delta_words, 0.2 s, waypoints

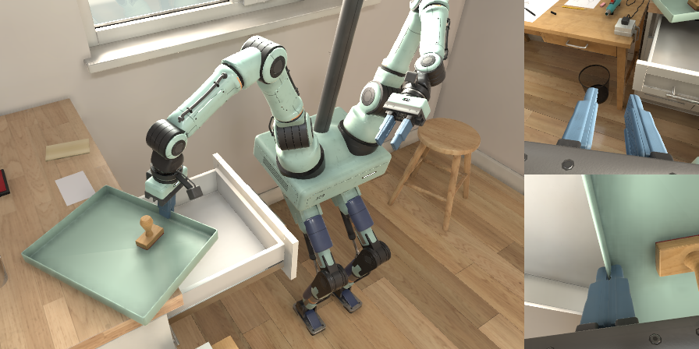R -232 740 771, -16 98 8, -47 0 -88, 3. L 301 619 885, -54 50 -68, -70 19 69, 32. Camera 914, 0 63 77, 100 1 0

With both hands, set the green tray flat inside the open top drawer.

R left 5 away 17 ccw 9 close 3 L left 51 down 9 near 21 tipaway 4 cw 1 tipright 2
